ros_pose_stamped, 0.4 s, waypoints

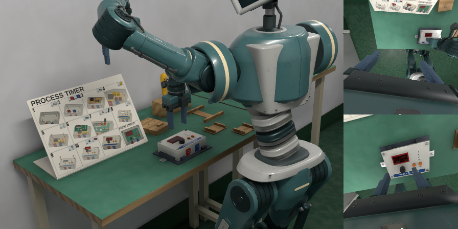R 372 123 129, 1 1 -100, 22 -98 0, 60. L 322 345 438, 0 0 -100, 0 -100 0, 110. Base. Camera -955 956 818, 79 -48 -38, -54 -84 -4
right_pose: {position: {x: 0.3717, y: 0.1233, z: 0.1291}, orientation: {x: -0.994, y: -0.111, z: -0.004, w: 0.002}}
right_gripper: {position: 0.0596}
left_pose: {position: {x: 0.3215, y: 0.3447, z: 0.4384}, orientation: {x: 1.000, y: 0.000, z: 0.000, w: 0.000}}
left_gripper: {position: 0.1100}
base: {forward: 0.0000, left: 0.0000, turn_left: 0.000}

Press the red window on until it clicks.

right_pose: {position: {x: 0.3440, y: 0.1230, z: 0.1734}, orientation: {x: -0.994, y: -0.111, z: -0.003, w: 0.001}}
left_pose: {position: {x: 0.3214, y: 0.3446, z: 0.4384}, orientation: {x: 1.000, y: 0.000, z: 0.000, w: 0.000}}
base: {forward: 0.0001, left: 0.0001, turn_left: 0.000}
